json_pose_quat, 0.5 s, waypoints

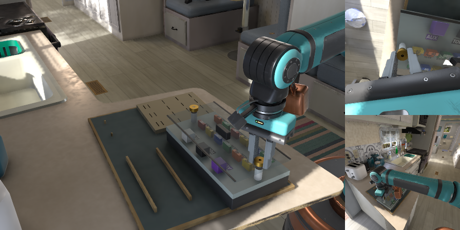R 758 -101 110, 0 0 -100, 7 -100 0, 23. Camera 1342 208 608, -61 -60 -51, -69 73 -3
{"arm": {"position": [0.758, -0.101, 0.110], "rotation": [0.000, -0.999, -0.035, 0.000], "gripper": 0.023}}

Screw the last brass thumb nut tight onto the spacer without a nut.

{"arm": {"position": [0.760, -0.101, 0.107], "rotation": [0.000, -0.999, -0.033, 0.000], "gripper": 0.033}}
